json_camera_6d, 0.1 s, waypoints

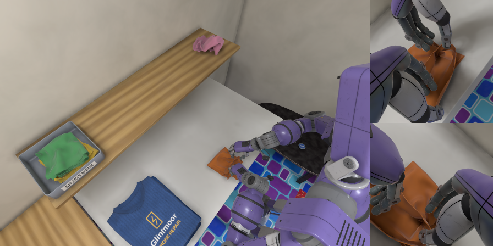R 288 187 1075, -3 62 78, -96 -24 16, 28, tips 15 25 124, 21 68 125, 4 68 125, -12 69 121. L 283 279 1035, 6 55 83, 42 74 -52, 26, tips 15 -26 124, 21 -68 125, 4 -67 125, -12 -68 122. Base. Camera 1826, 0 -56 -83
{"right": {"position": [0.288, 0.187, 1.075], "rotation": [-0.289, 0.745, -0.601, -0.957, -0.242, 0.160], "gripper": 0.028, "thumb": [0.015, 0.025, 0.124], "index": [0.021, 0.068, 0.125], "middle": [0.004, 0.068, 0.125], "ring": [-0.012, 0.069, 0.121]}, "left": {"position": [0.283, 0.279, 1.035], "rotation": [0.904, -0.383, 0.192, 0.424, 0.742, -0.518], "gripper": 0.026, "thumb": [0.015, -0.026, 0.124], "index": [0.021, -0.068, 0.125], "middle": [0.004, -0.067, 0.125], "ring": [-0.012, -0.068, 0.122]}, "base": [0.000, 0.000, 0.000]}

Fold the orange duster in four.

{"right": {"position": [0.289, 0.196, 1.089], "rotation": [-0.287, 0.745, -0.602, -0.957, -0.243, 0.156], "gripper": 0.029, "thumb": [0.015, 0.024, 0.125], "index": [0.021, 0.069, 0.125], "middle": [0.004, 0.069, 0.125], "ring": [-0.013, 0.070, 0.122]}, "left": {"position": [0.283, 0.285, 1.044], "rotation": [0.904, -0.383, 0.191, 0.424, 0.743, -0.518], "gripper": 0.026, "thumb": [0.015, -0.026, 0.124], "index": [0.021, -0.068, 0.125], "middle": [0.004, -0.067, 0.125], "ring": [-0.012, -0.068, 0.122]}, "base": [0.000, 0.000, 0.000]}
